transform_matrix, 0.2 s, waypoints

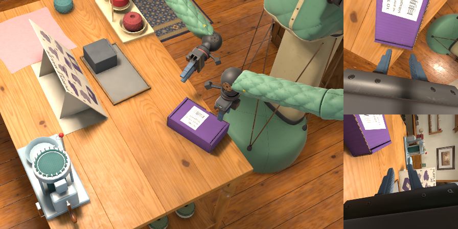R 641 -71 138, 93 27 -26, 25 8 96, 30. L 645 182 168, 0 -1 -100, -96 -28 0, 40. Base. Camera 1530 852 1641, -39 -43 -81, -79 61 6
right matrix: -0.279 0.251 0.927 0.641 0.960 0.077 0.268 -0.071 -0.004 0.965 -0.262 0.138; gripper: 0.030
left matrix: 0.276 -0.961 0.003 0.645 -0.961 -0.276 -0.007 0.182 0.007 -0.001 -1.000 0.168; gripper: 0.040
base: 0.000 0.000 0.000

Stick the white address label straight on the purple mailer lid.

right matrix: -0.279 0.250 0.927 0.641 0.960 0.076 0.268 -0.071 -0.003 0.965 -0.261 0.138
left matrix: 0.276 -0.961 -0.001 0.643 -0.961 -0.276 -0.003 0.192 0.003 0.001 -1.000 0.174
base: 0.000 0.000 -0.001
